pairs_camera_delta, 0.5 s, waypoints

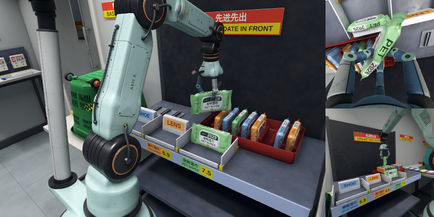R 201 -55 895, 9 90 43, -14 -42 90, 26, tips 0 -22 147, 17 11 146, -17 11 146. Base. Camera 556, -8 -90 -43

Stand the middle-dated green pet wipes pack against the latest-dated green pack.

position x=-23 y=+31 z=-59 rotation rx=+2.5 ry=+27.4 rz=+13.0 grip=-2 thumb thumb_x=+0 thumb_y=+2 thumb_z=-1 index index_x=+0 index_y=-1 index_z=+0 middle middle_x=+0 middle_y=-2 middle_z=+0 | base forward=+0 left=+0 turn_left=+0.0
